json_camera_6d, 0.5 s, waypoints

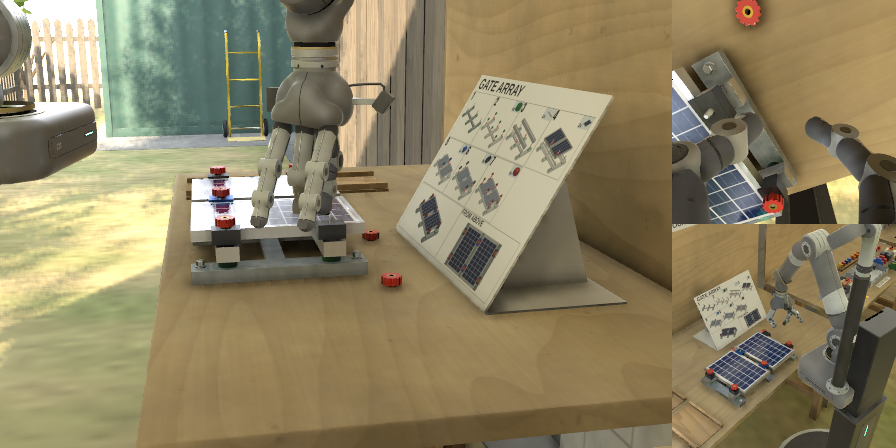R -27 -26 1031, 0 97 25, -31 23 -92, 37, tips 0 -31 175, 30 119 162, 0 29 178, -30 117 163. Base. Camera 348, -1 -97 -25
{"arm": {"position": [-0.027, -0.026, 1.031], "rotation": [0.951, 0.078, -0.300, -0.310, 0.234, -0.921], "gripper": 0.037, "thumb": [0.000, -0.031, 0.175], "index": [0.030, 0.119, 0.162], "middle": [0.000, 0.029, 0.178], "ring": [-0.030, 0.117, 0.163]}, "base": [0.000, 0.000, 0.000]}

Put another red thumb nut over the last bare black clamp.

{"arm": {"position": [0.074, 0.013, 1.055], "rotation": [0.989, -0.046, 0.139, 0.146, 0.245, -0.958], "gripper": 0.037, "thumb": [0.000, -0.032, 0.175], "index": [0.030, 0.124, 0.158], "middle": [0.000, 0.029, 0.178], "ring": [-0.030, 0.125, 0.157]}, "base": [0.000, 0.000, 0.000]}
